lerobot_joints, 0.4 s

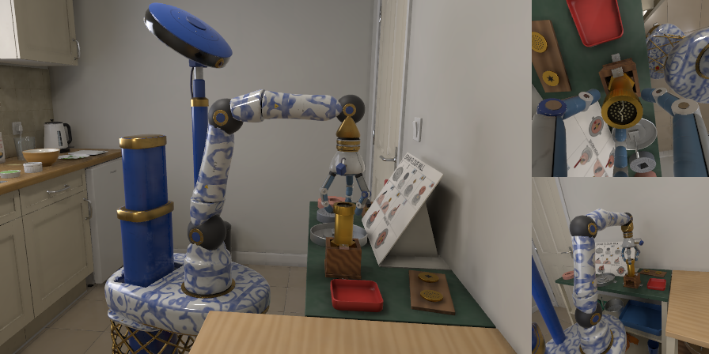R joints 0 5 13 87 -1 88 -143, 442 82 180, -1 0 -100, -91 41 0, 67, tips 0 -41 146, 36 21 147, -36 22 146. Torso joints 368. Base. Camera 716 -934 468, -44 88 -20, 89 45 0
{"j1.pos": 0.1, "j2.pos": 5.4, "j3.pos": 13.5, "j4.pos": 87.4, "j5.pos": -1.3, "j6.pos": 87.6, "j7.pos": -142.6, "grip.pos": 47, "thumb_x.pos": 0.0, "thumb_y.pos": -40.7, "thumb_z.pos": 146.0, "index_x.pos": 36.4, "index_y.pos": 20.7, "index_z.pos": 146.8, "middle_x.pos": -36.2, "middle_y.pos": 21.6, "middle_z.pos": 146.5, "t1.pos": 368.2, "forward.pos": 0.0, "left.pos": 0.0, "turn_left.pos": 0.0}

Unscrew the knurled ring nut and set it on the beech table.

{"j1.pos": -2.2, "j2.pos": 5.2, "j3.pos": 11.2, "j4.pos": 87.5, "j5.pos": -1.3, "j6.pos": 87.6, "j7.pos": -95.9, "grip.pos": 47, "thumb_x.pos": 0.0, "thumb_y.pos": -41.7, "thumb_z.pos": 147.0, "index_x.pos": 36.8, "index_y.pos": 20.8, "index_z.pos": 146.8, "middle_x.pos": -36.3, "middle_y.pos": 20.5, "middle_z.pos": 146.5, "t1.pos": 368.2, "forward.pos": -0.1, "left.pos": 0.0, "turn_left.pos": 0.0}
